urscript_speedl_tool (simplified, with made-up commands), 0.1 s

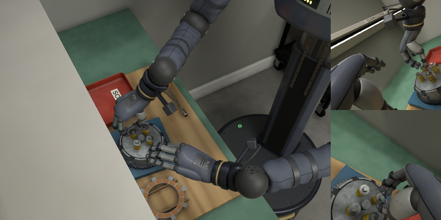R -98 1002 627, 1 100 -1, -94 1 -34, 17, tips 15 31 124, 24 63 126, 7 63 125, -10 40 66, -21 39 60. L 14 932 487, -56 78 26, 71 62 -33, 96, tips 15 12 123, 21 -106 124, 4 -106 125, -13 -107 122, -28 -104 102. Base. Camera 1117, 0 82 57, 100 0 0

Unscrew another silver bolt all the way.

right: speedl(in_tool([0.005, 0.006, 0.005, 0.01, -0.05, 1.36]), a=5)
right: rq_move(229)
right: set_thumb([0.000, 0.020, 0.000])
right: set_index([0.000, -0.020, 0.000])
right: set_middle([0.000, -0.020, 0.000])
right: set_ring([0.000, 0.000, 0.000])
right: set_little([0.000, 0.000, 0.000])
left: speedl(in_tool([0.000, 0.000, 0.000, 0.00, 0.00, 0.00]), a=5)
left: rq_move(0)
left: set_thumb([0.000, 0.000, 0.000])
left: set_index([0.000, 0.000, 0.000])
left: set_middle([0.000, 0.000, 0.000])
left: set_ring([0.000, 0.000, 0.000])
left: set_little([0.000, 0.000, 0.000])
set_base([0.000, 0.000, 0.00])
